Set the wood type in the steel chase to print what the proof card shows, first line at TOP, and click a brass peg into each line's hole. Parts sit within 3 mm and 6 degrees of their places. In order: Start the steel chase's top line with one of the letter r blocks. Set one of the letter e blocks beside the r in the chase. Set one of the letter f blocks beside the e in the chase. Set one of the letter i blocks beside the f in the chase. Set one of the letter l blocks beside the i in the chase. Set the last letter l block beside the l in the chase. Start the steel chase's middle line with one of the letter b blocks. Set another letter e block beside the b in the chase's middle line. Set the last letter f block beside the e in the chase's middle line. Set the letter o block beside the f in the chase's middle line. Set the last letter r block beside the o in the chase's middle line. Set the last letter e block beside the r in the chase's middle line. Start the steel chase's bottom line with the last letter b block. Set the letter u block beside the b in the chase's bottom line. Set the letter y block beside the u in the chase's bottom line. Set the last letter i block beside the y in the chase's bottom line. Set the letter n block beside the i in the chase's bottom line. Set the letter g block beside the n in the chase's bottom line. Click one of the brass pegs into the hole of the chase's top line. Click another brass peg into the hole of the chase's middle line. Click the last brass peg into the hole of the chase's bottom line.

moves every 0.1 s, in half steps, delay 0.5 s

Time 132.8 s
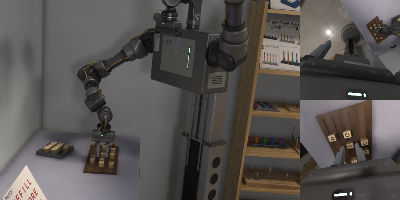C514 R456694708500600500400500495031e428604758 L521552651500600500436500577110e573469611

R500530500
R500522500
R500514500
R500506500
hold
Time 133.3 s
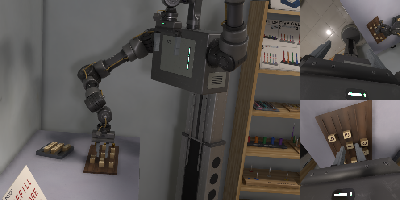C514 R456696708500600500400500495031e429605758 L521552651500600500436500577110e573470611

hold
R500500500500500500469
hold
hold
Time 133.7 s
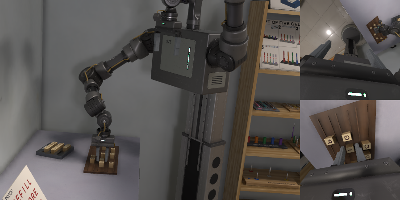C514 R456700708500600500400500495031e431607758 L521552651500600500436500577110e573469611

hold
hold
hold
R500492500
R500478500
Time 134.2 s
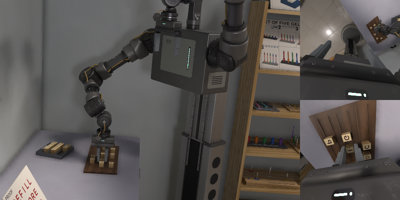C514 R456700708500600500400500495021e431607758 L521552651500600500436500577110e573469611

R494460503
R484442506e472460502
R463446516501502499500e461440508
R434464526502504496500e463438531
R414482534500508494500
R407494538499514493500
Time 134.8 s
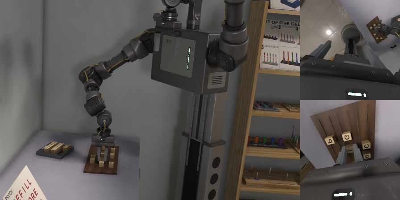C514 R456697708500600500400500495021e429605759 L521552651500600500436500577110e573469611

R407498538499516493500
R405498536500516492500
R407498535500516492500
R405500536499516493500
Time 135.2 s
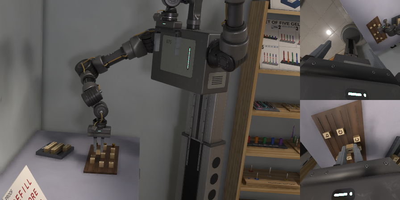C514 R446688711501600500400501497021e422594764 L521552651500600500436500577110e573470611

R408502536499516493500
R405504536497516491500
R421510530499514493500
R445520521499512496500
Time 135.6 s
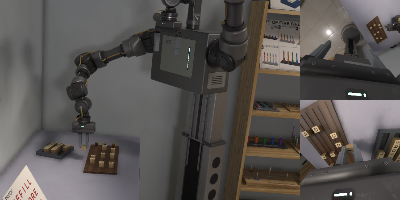C514 R426687719507600500401507508021e421588773 L521552652500600500436500577110e573470611

R470522512
R488518505500504500500
R497510500
R500504500500500500500
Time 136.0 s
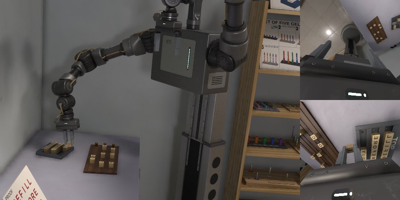C514 R407688727514599497403514519021e420586774 L521552651500600500436500577110e573470611

R501502501
hold
hold
hold
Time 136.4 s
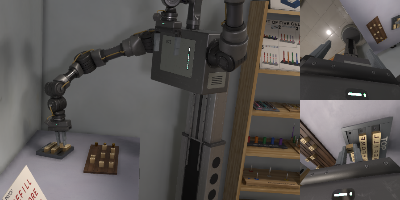C514 R401692729515599496404516524021e421588771 L521552651500600500436500577110e573470611

R503514506
R504526513
R505528514
R501520510
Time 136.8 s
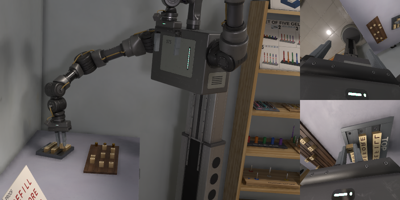C514 R401693729515599496404516524021e421588771 L521552651500600500436500577110e573470611

R497510506
R494504505501500501500
R497504506503500509500
R503508509505500517500
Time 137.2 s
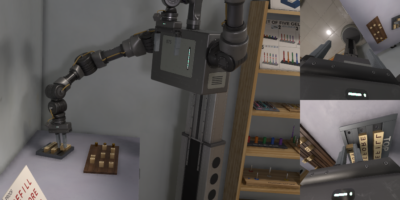C514 R402697731515599496404516524021e422591771 L521552651500600500436500577110e573470611

R505510512505500523500
R505510512503500521500
R504506507
R503504503501500504515
